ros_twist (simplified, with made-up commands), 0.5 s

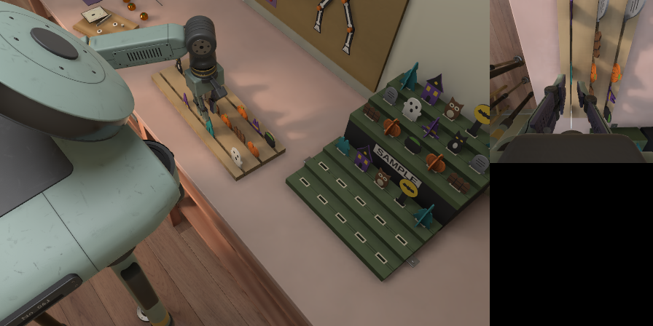R 512 174 917, 0 0 -100, 100 -10 0, 20. Base. Camera 73 -475 1800, 37 42 -83, 75 -66 1

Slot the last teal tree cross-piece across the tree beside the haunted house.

twist: {linear: {x: -0.002, y: 0.000, z: -0.048}, angular: {x: 0.00, y: 0.00, z: 0.00}}
gripper: {position: 0.014}
cmd_vel: {linear: {x: 0.000, y: 0.000}, angular: {z: 0.000}}
